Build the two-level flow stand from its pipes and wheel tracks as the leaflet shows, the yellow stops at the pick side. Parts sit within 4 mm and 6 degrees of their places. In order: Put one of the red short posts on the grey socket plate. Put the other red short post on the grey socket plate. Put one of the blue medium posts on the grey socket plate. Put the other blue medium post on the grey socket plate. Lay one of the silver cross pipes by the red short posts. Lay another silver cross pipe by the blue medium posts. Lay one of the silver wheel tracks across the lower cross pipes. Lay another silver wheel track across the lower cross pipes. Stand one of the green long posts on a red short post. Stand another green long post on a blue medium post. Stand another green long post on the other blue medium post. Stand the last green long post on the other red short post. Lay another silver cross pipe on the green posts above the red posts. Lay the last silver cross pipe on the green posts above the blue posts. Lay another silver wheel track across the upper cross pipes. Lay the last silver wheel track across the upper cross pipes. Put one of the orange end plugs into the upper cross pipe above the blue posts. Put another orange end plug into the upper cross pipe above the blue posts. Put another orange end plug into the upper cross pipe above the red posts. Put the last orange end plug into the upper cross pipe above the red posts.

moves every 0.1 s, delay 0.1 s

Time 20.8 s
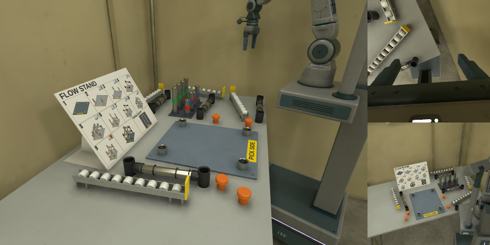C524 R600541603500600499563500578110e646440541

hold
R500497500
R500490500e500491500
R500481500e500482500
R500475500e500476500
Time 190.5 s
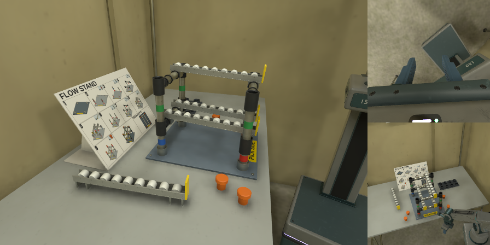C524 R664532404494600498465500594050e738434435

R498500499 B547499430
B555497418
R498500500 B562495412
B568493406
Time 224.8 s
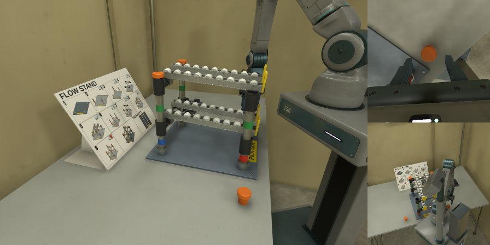C524 R576596489500600500589500545062e582450475

hold
R500501499
R501506498
R502514497
R501525498499500500500
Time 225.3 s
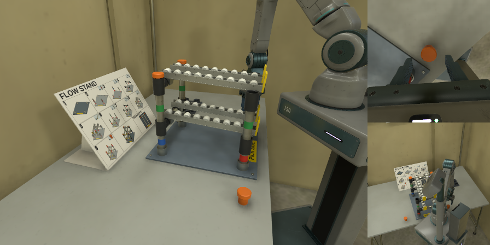C524 R576597488500600500589500545062e582452477

R500532499
R501529499
R500520499
R500509500
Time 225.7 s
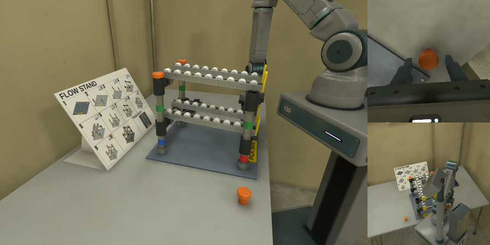C524 R576608488500600499589501545062e581462487

hold
R500500500
R500500499500500500460
R500500500500500500460
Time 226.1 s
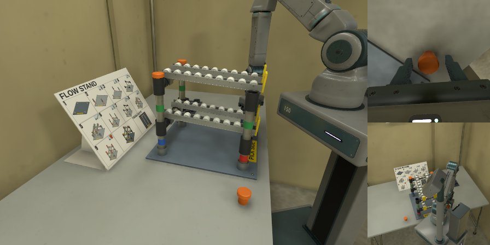C524 R576610488500600499589501545062e581463487

R500500500500500500460
R500499500500500500490
R500499500500500500490
R500500500500500500490
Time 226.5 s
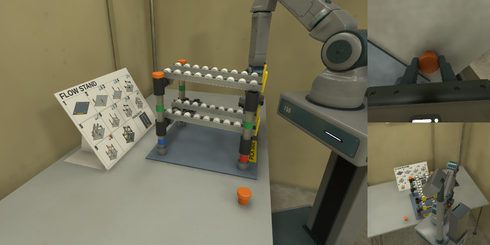C524 R576610488500600499589501545037e581463487

hold
hold
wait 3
R500492500
R500483500
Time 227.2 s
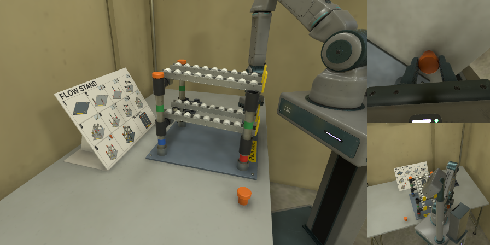C524 R576610488500600499589501545037e581462487

R500466500
R500453500
R500439500
R500432499
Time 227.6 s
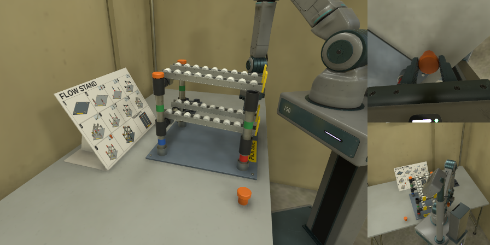C524 R576595488499600499589501545037e584446472

R500428499
R499428498
R498428496
R496429493
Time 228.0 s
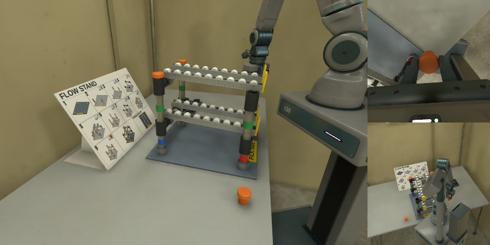C524 R576566487499600499589501545037e595429444

R493431486
R489436478
R483449470
R480465465500500500500
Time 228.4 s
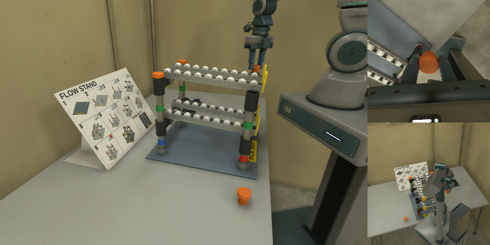C524 R573540481500600500589501545037e616423427

R482482470
R487493479500500500500
R493499489
hold
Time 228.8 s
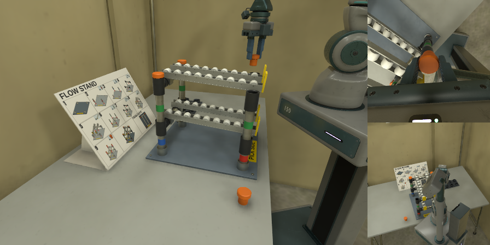C524 R567533470500600500589500545037e622423424

hold
hold
hold
R503502496
